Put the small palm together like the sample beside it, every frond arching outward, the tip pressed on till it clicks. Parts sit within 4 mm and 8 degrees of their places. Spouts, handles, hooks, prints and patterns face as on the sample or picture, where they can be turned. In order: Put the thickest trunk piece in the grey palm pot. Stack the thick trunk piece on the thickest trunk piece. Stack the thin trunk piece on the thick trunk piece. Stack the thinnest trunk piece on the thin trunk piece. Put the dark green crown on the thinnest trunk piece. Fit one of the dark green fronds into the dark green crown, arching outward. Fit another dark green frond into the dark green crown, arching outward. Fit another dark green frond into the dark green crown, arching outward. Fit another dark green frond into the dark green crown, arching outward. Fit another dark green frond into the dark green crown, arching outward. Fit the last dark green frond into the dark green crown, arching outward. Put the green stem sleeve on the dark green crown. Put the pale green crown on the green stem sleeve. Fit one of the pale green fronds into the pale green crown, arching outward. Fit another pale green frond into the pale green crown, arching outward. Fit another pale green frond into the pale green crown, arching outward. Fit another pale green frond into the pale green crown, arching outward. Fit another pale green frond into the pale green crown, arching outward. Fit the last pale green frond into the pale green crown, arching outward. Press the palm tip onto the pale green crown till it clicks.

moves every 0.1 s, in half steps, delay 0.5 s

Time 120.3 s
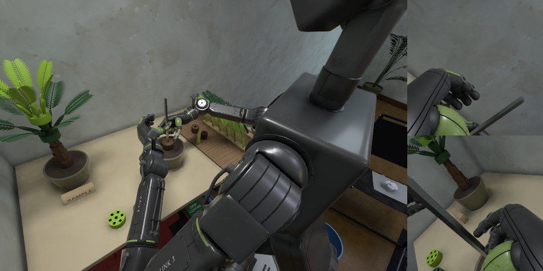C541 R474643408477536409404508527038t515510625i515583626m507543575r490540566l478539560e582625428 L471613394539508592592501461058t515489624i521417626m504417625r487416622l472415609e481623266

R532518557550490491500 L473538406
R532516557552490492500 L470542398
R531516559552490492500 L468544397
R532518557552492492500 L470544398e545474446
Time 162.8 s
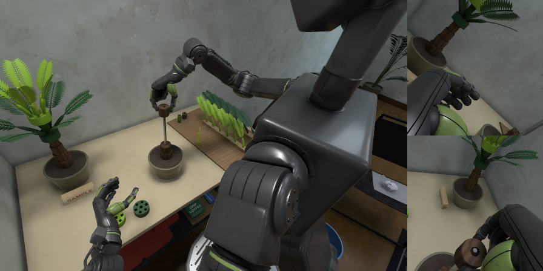C541 R474602399501597474400501497020t515523624i515570625m506545563r490543556l478542551e555594441 L453635337539508592592501461058t515489624i521417626m504417625r487416622l472415609e499605229

R502566501
R504566502
R504564502
R502556501
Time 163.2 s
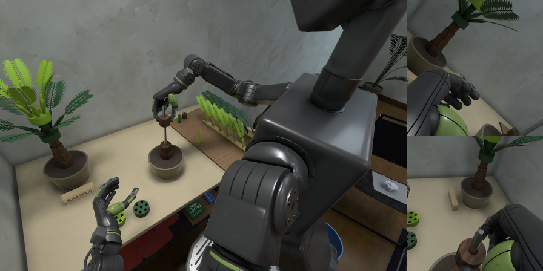C541 R474614399501592461400501498020t515523624i515570625m506545564r490543557l478541552e562603439 L453635337539508592592501461058t515489624i521417626m504417625r487416622l472415609e499605229

R502544501
R502530501497500501500
R502520501
R503510499500500500500
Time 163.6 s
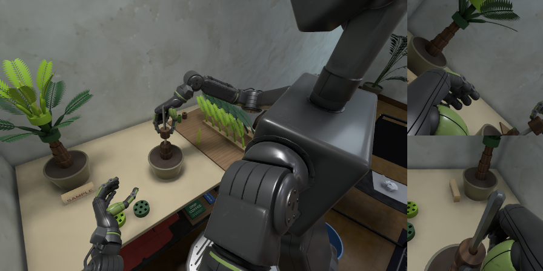C541 R474629399501592461400500498020t515523624i515570625m506545564r490543557l478541552e566610437 L453635337539508592592501461058t515489624i521417626m504417625r487416622l472415609e499605229

R503502499
hold
hold
Rt500503499i501497499
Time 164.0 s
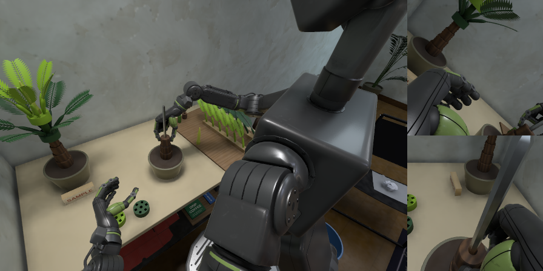C541 R474638399501592460400500498020t515523624i515570625m506545564r490543557l478541552e569614435 L453635337539508592592501461058t515489624i521417626m504417625r487416622l472415609e499605229

Rt500501500i500500501
Rt500498500i500502500
Rt500496500i500504500
Rt500493500i500507499m500499503r500500502l500499502
Rt500495500i500506500m500499505r500498504l500499504
Rm500499507r500499504l500499503
Ri500501500m500500506r500498505l501499505
